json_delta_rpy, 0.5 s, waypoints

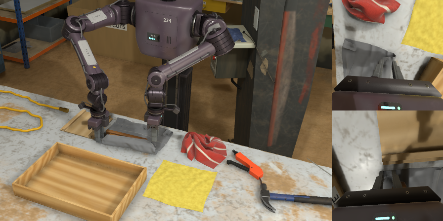R 509 -136 15, 0 0 -100, -100 0 0, 22. L 486 126 81, 1 1 -100, 99 17 1, 24. Base. Camera 1834 669 1114, -80 -29 -53, -37 93 3

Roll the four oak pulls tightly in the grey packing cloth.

{"right": {"position": {"x": -0.1, "y": -0.1, "z": -0.6}, "grip": 0.13}, "left": {"position": {"x": 0.1, "y": -0.2, "z": 0.0}}}
